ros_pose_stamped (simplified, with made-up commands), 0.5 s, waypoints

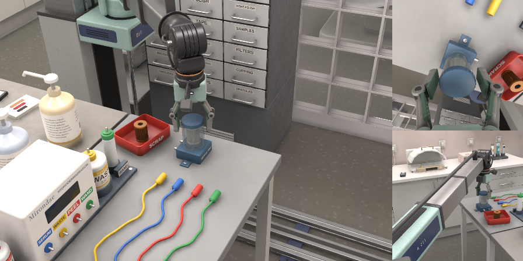R 661 -614 88, 0 0 -100, -91 -41 0, 66. Camera 1161 -1504 812, -39 71 -59, 89 46 -4
pose: {position: {x: 0.6614, y: -0.6138, z: 0.0882}, orientation: {x: -0.841, y: 0.542, z: 0.001, w: 0.001}}
gripper: {position: 0.0662}

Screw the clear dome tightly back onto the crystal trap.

pose: {position: {x: 0.6617, y: -0.6137, z: 0.0874}, orientation: {x: -0.836, y: 0.549, z: 0.000, w: 0.001}}
gripper: {position: 0.0424}
